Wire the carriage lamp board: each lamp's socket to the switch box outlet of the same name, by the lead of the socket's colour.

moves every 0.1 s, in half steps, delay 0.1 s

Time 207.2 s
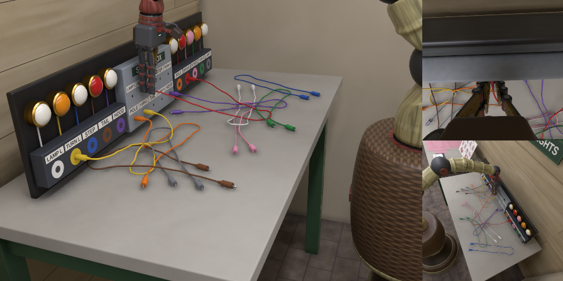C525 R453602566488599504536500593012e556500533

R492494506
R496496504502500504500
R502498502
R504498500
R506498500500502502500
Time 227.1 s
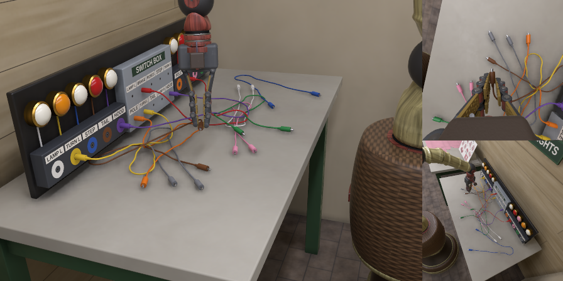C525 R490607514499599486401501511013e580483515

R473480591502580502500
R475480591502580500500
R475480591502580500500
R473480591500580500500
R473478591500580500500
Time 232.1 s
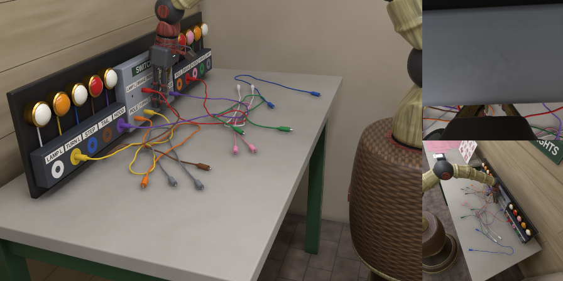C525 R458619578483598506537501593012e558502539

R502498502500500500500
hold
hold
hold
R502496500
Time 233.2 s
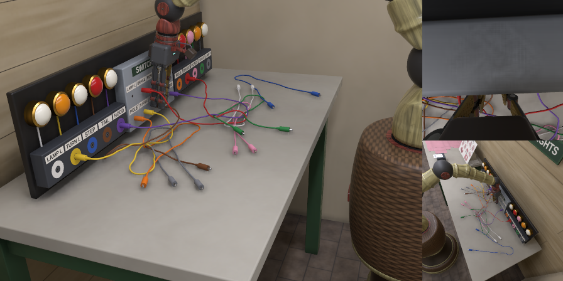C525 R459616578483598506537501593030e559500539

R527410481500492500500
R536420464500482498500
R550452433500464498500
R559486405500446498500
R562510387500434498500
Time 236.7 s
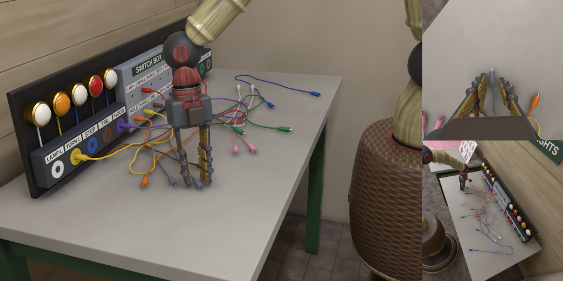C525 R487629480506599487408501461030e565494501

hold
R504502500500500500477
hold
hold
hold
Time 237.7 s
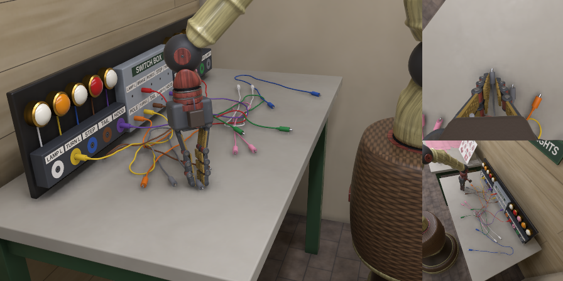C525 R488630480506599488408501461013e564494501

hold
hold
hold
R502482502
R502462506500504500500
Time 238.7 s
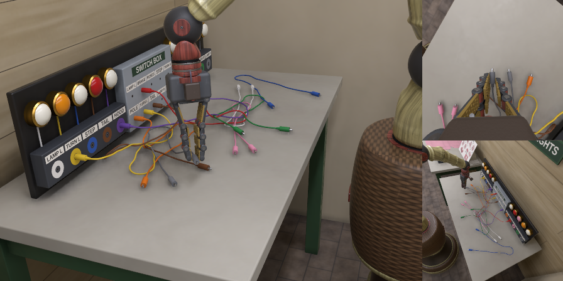C525 R486615489503599486402500479012e572488506

R490456622502578500500
R494468622502578500500
R496476622500578500500
R498482622500578500500
R496482622502580500500
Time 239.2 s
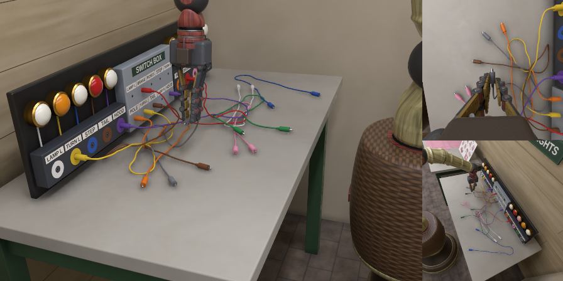C525 R484605519493599487411500545012e579483517

R496482622502580500500
R496482622502578500500
R495484624500578500500
R489484626502578500500
R479488627502578500500
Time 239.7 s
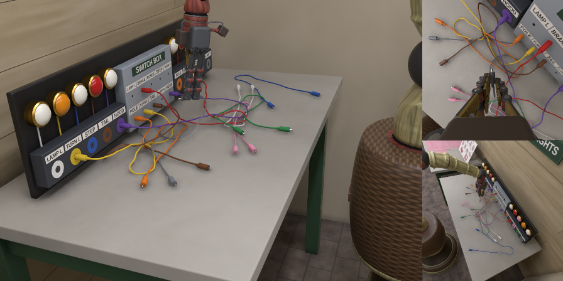C525 R482601551487599494462501592012e580483527

R467492624502574500500
R459498622502570502500
R456508612502562502500
R459528584502544502500
R469550552502526500500
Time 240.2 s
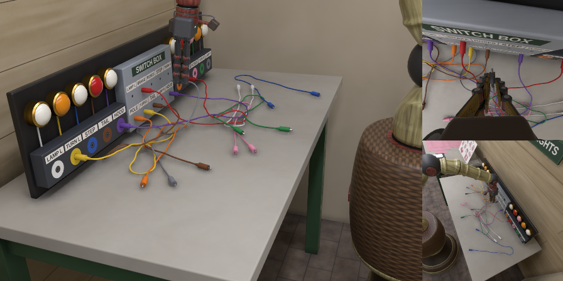C525 R474601582486599503525501597012e572490538

R479560525502512500500
R485558509
R490552501
R492546500
R496528500
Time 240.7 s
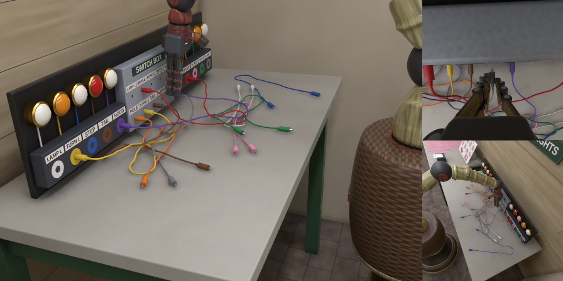C525 R468615590487599505536500593012e563499544

R498512500
hold
hold
R500496502
R496496502
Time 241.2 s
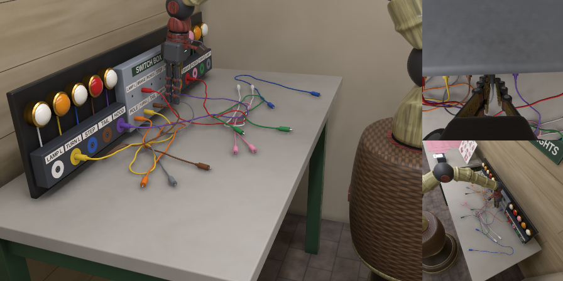C525 R467619590486599505536500593012e561501545

R492496504
R492496504
R492496504
R494494504500500502500
R494494504502500504500
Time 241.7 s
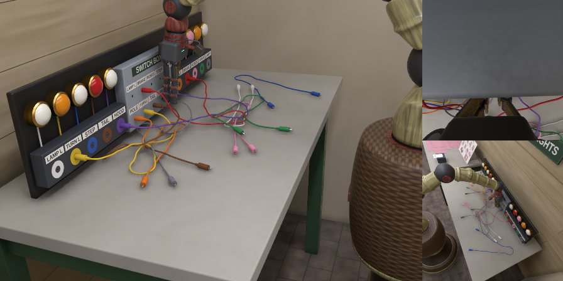C525 R465619591487599505536500593012e559503545

R492492504502500506500
R492492504502500508500
R490490505504500508500
R488486505504500508500
R484484507504500508500
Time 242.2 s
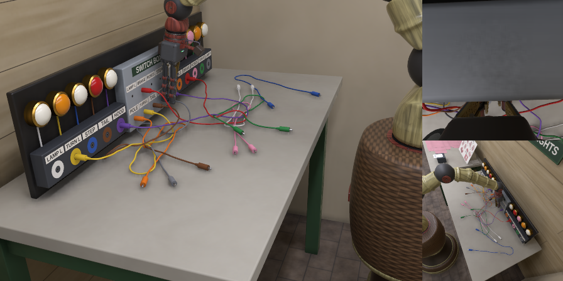C525 R464619591484599506536500593012e560502545

R484482507
R484482507504500508500
R484484507
R484488507
R486490505502500506500
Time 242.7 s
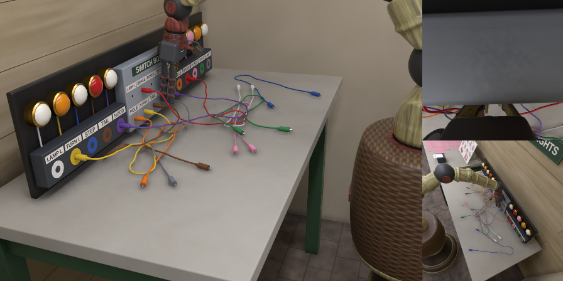C525 R463619591483598506536500593012e559503545

R490490505
R494492504502502504500
R498494502502502502500
R502496500
R506498498500500502500
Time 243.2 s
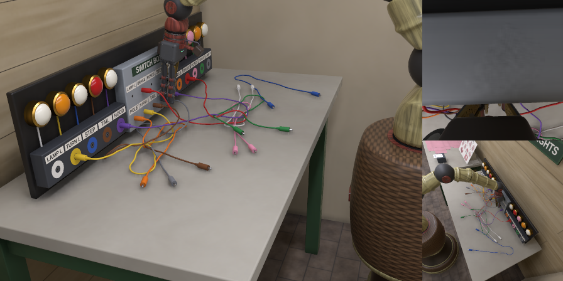C525 R463619591483598507536500593012e559503545

hold
R506498498
hold
hold
R504498498500500498517
R502498500
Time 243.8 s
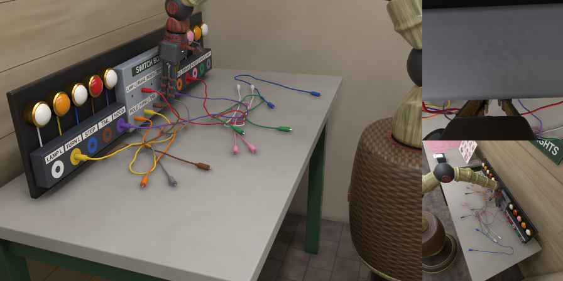C525 R463619591482598507536500593012e560502545

hold
hold
hold
hold
hold
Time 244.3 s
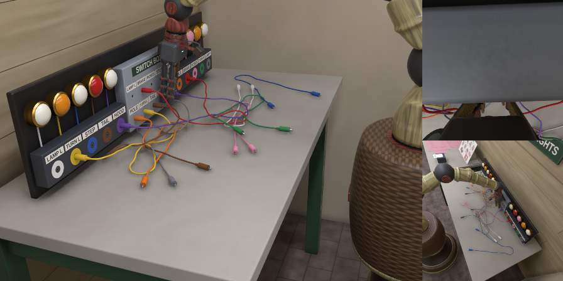C525 R463619591483598507536500593029e560502545

hold
R506478498
R512458495
R518430493
R527418485500496500500
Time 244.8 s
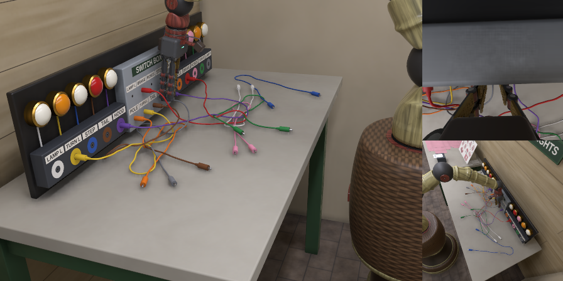C525 R465614591483598507536500593030e562500544

R538420464500476500500
R549440437500456498500
R557466413500436498500
R555488401500424498500
R549502398498420496500
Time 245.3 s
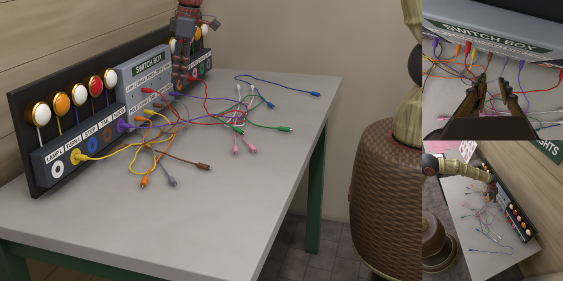C525 R476599576481598501502499600030e574488537

R541506404498420496500
R529508409500418496500
R521510411500418498500
R513510413500418498500
R508510416500420498500
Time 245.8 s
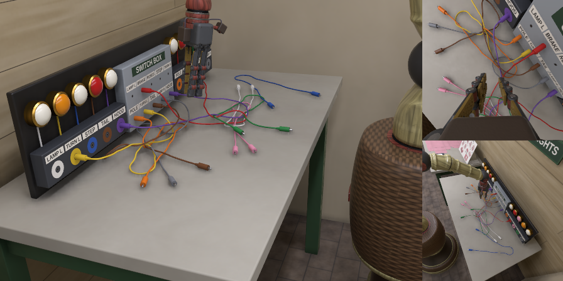C525 R483602552487599490436499577030e580484529

R506510418500420498500
R508510418500420498500
R510510418500420498500
R512512419500420500500
R516516417500420500500
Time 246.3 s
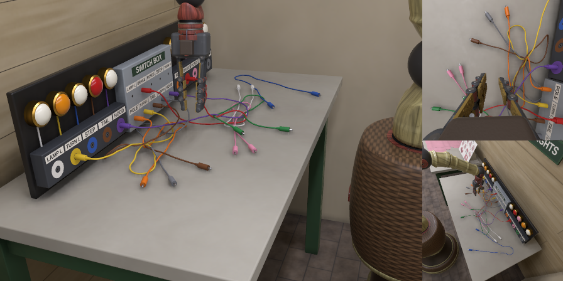C525 R484605531498599485401500516030e577485523

R519520415500420500500
R523524415500420500500
R525526415500420500500
R524524417500424500500
R524520423500430502500
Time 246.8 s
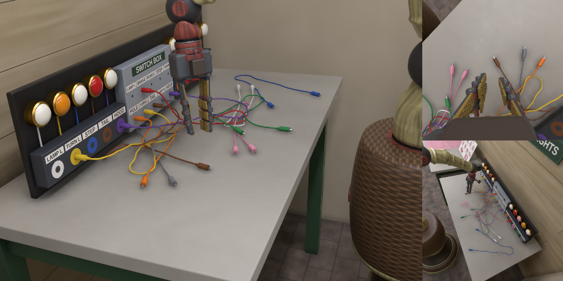C525 R489612509508599488415501447030e573487514

R519516439500444502500
R516510457498460500500
R507504478498478500500
R504500492498490500500
hold
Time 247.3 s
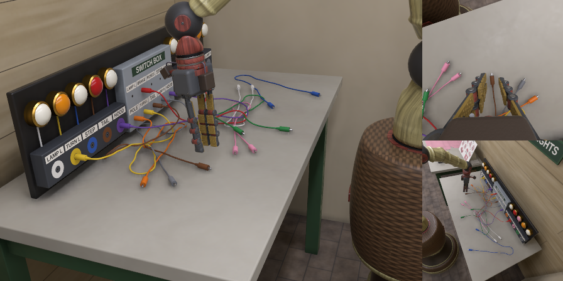C525 R492615497512599492441500419030e572488507

hold
hold
R496510506
R487528513500498502500
R483548519500496500500
R483556517500496500500
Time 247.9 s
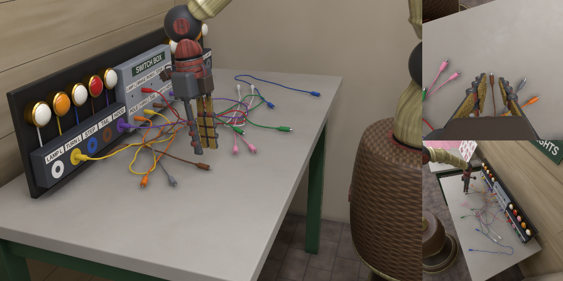C525 R491618497511599492442500418030e570490508

R491552512
R498538506
R504518502
hold
hold
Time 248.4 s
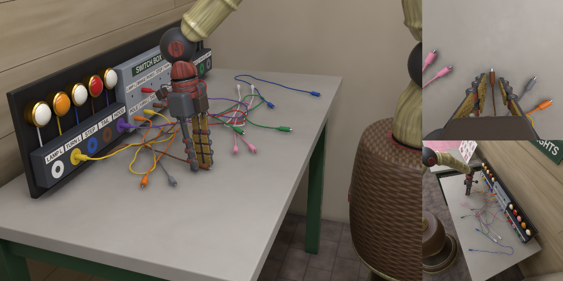C525 R488629500512599492444500417029e563495508

R502502500500500500477
hold
hold
hold
hold
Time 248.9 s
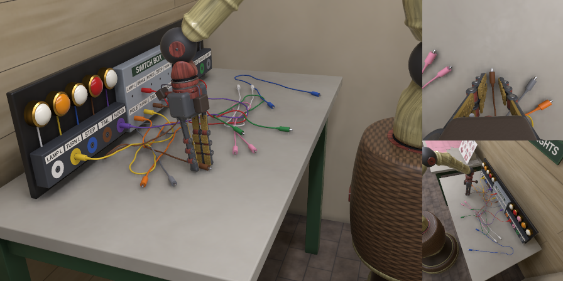C525 R489629500512599493444501417027e563495508

hold
hold
hold
hold
hold
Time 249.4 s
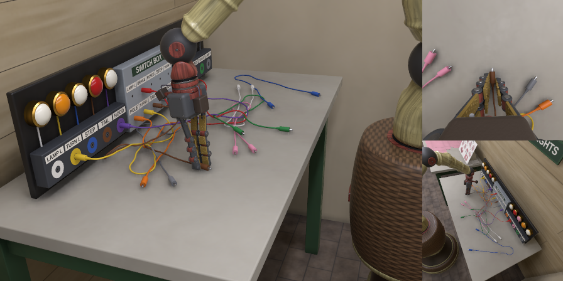C525 R488630500512599493444501417013e563496508

hold
hold
R504480498
R502460500498502500500
R496436504498514500500
R488428507500530500500
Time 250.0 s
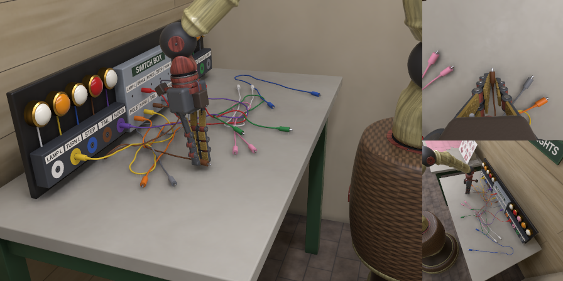C525 R488625500511599492443500418012e565494508

R475444511500552500500
R465468514498568500500
R459486516498578498500
R457486516498580500500
R459486516498580500500
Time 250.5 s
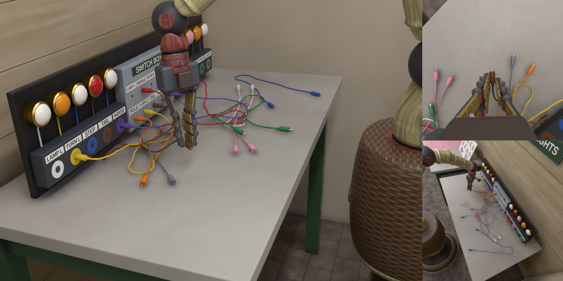C525 R480616503507599487409501459012e566492511

R461484516498578502500
R461486516500578502500
R461488516500578502500
R459488516498580502500
R459488516498580502500
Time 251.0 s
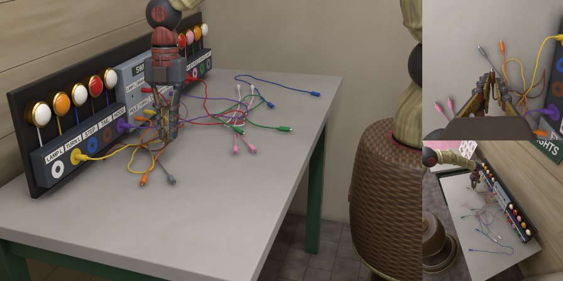C525 R469613507496599485404500528013e564493513

R459486518498580502500
R461486516498578502500
R461488518500578502500
R461490516500578500500
R461490516500580502500
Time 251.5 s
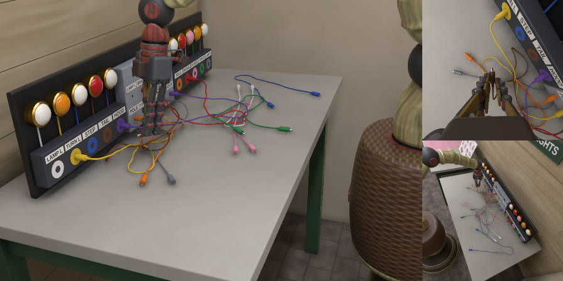C525 R458611511486599491445500583013e562494514

R459488516500580502500
R461488516500580504500
R461492518500578504500
R459506518500572502500
R457518518498564502500
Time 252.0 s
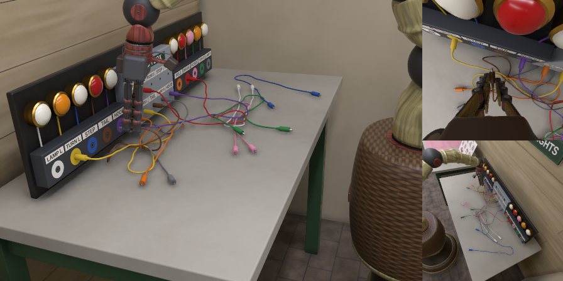C525 R447609515482598503512499599013e557497512

R465534516500542502500
R477540513500518502500
R490526507500504502500
hold
R502496500
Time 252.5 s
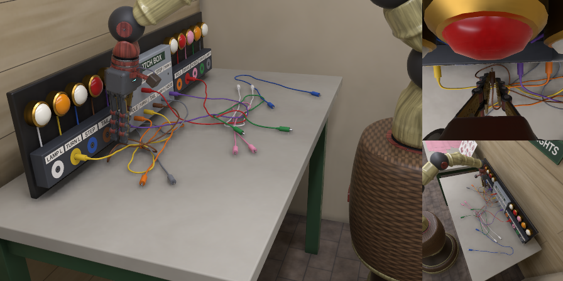C525 R439618518483598507536500593013e548506512

hold
hold
R502496502
hold
hold
R504496502
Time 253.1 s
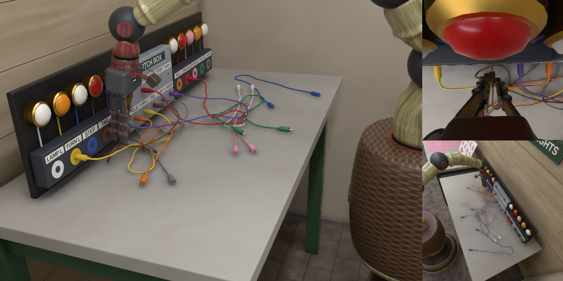C525 R440618518483598507536500593013e548506512

R504494502
hold
hold
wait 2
R498496504500502500500
R494496506
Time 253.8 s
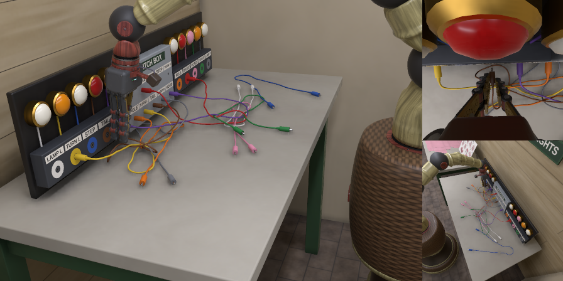C525 R440617518483598507536500593013e548505512

R492496506500502498500
R494496504
R494496504
R494494504500500502500
R494492504500500504500
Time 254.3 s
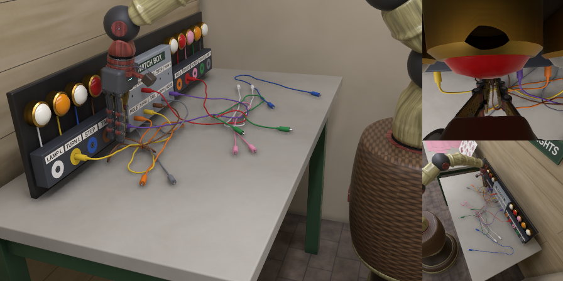C525 R437617519484599507537499593013e546508512

R492490506502500508500
R492490506503500510500
R490488505505500510500
R488486507503500510500
R485484509
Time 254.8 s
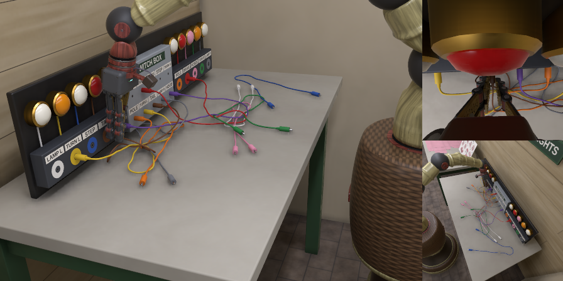C525 R437617519481598509537499593013e547507512

R483482509502500508500
R479480511
R477478511503500510500
R481482511
hold
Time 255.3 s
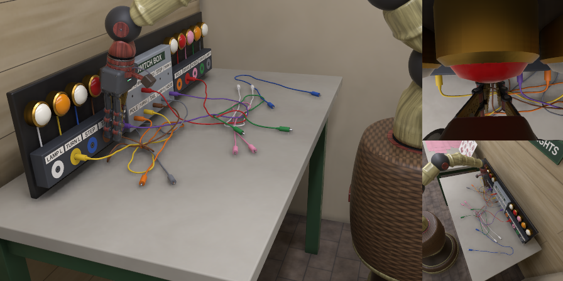C525 R435617520480598508537500593013e546508512

R483486509
R485488509
R490490507502502506500
R494492506502502504500
R498494504
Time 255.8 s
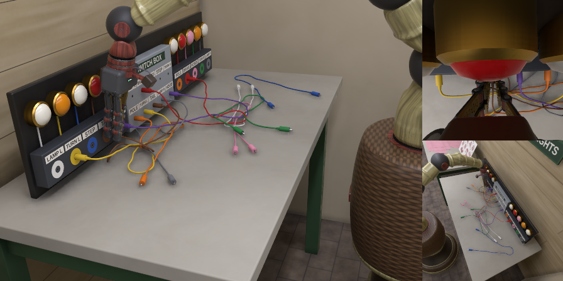C525 R435617520479598508537500593013e546508512

R502496502500500502500
R506498500
hold
hold
R504498502500502500517
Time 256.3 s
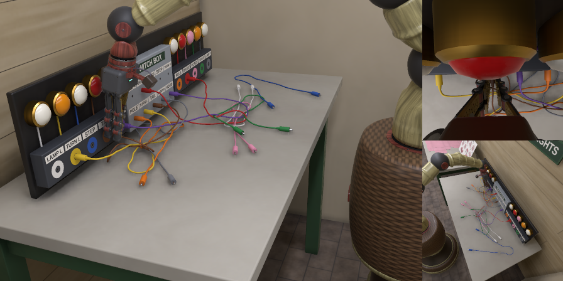C525 R435617520479597508537500593012e547507512

hold
hold
hold
R504498502
hold
R500494502500500500500
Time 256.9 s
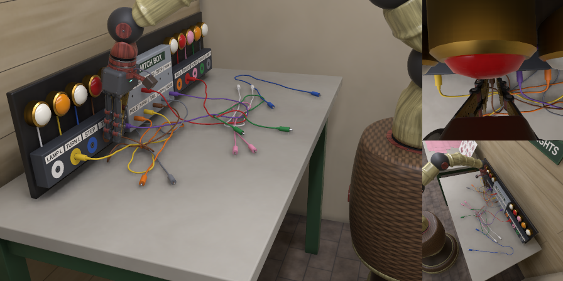C525 R436617520479597509537500593023e547507512

hold
R502496500
hold
hold
R510480499
R518464493500496500500
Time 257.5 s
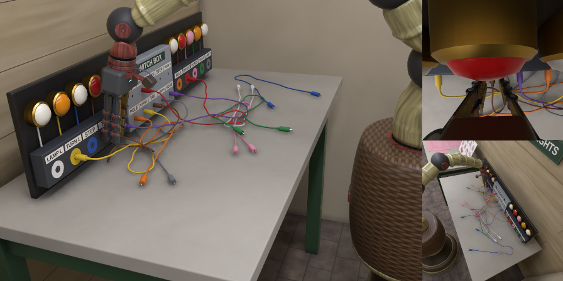C525 R435617520479597509537500593030e547507512

R531448480500482500500
R540450466500464498500
R540470454500444496500
R533494450500430496500
R527508447500424496500
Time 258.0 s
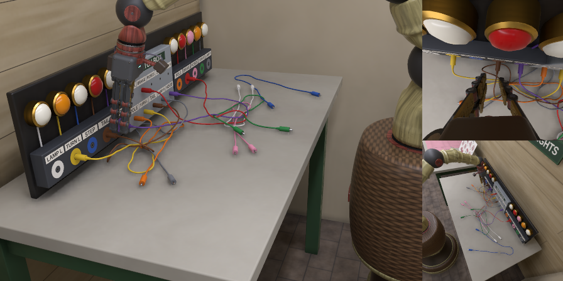C525 R443608513478598504515499599030e555499511

R525508449500424496500
R527506449500424496500
R527506449500422496500
R523506451502422496500
R521506451502422496500
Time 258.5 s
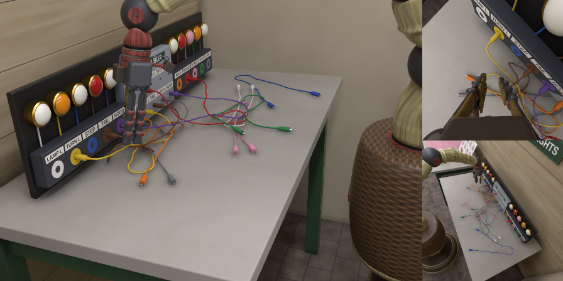C525 R449611500484598491449500586030e556498509

R521506453502426496500
R522506455502428498500
R522508459502434498500
R520506461502440500500
R516504469502452500500
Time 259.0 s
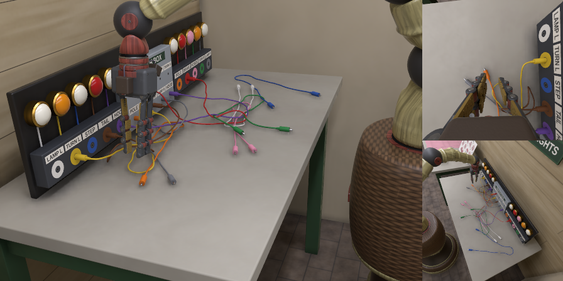C525 R454614488494599486407500538030e553501505

R513502477502462500500
R509500488502478500500
R506498496500490500500
R504498500
hold
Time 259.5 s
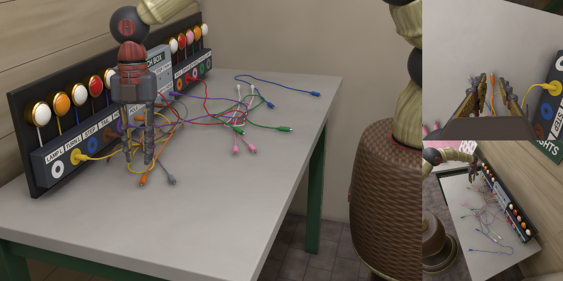C525 R456615482499599487400500509030e553502502

hold
hold
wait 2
R503510510
R503528518500498500500
R505550524
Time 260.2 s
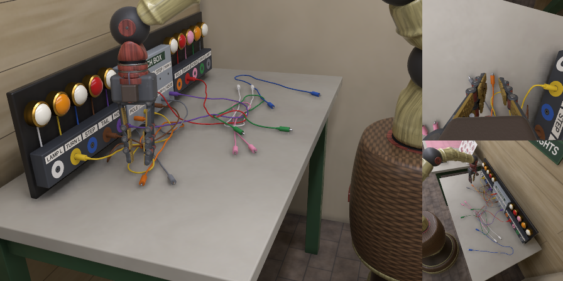C525 R456616483499599486400500509030e552502502

R505558522500498500500
R505552516
R502536508
R502516502
R504504502
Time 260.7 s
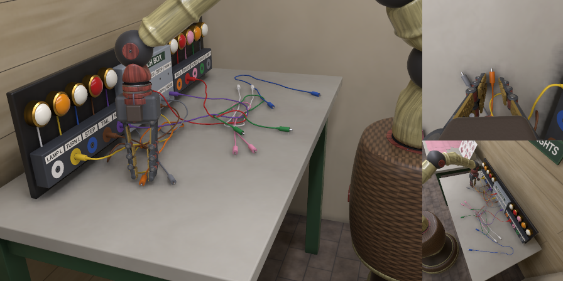C525 R456629487499599486400500508030e548507504

hold
R504500502500500500477
hold
hold
hold
